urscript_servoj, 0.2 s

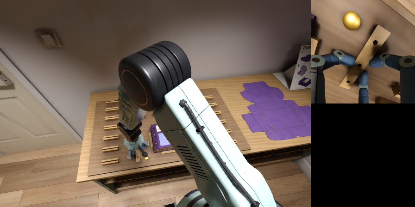R joints -36 45 116 -8 16 -47, 343 258 14, 0 1 -100, -1 100 1, 26, tips 0 -24 132, 16 11 131, -17 11 131. Torso joints 319. Base. Head -9 52. Camera 43 199 765, 61 -9 -78, -15 -99 0
servoj([-0.6241, 0.7849, 2.0254, -0.1392, 0.2718, -0.8252])
rq_move(208)
set_thumb([0.000, -0.024, 0.132])
set_index([0.016, 0.011, 0.131])
set_middle([-0.017, 0.011, 0.131])
set_torso([0.319])
set_base([0.000, 0.000, 0.0000])
set_head([-0.1489, 0.9002])

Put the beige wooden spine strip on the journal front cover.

servoj([-0.6231, 0.7501, 2.0396, -0.1274, 0.2910, -0.8384])
rq_move(235)
set_thumb([0.000, -0.021, 0.131])
set_index([0.015, 0.008, 0.130])
set_middle([-0.015, 0.008, 0.130])
set_base([0.000, 0.000, -0.0002])
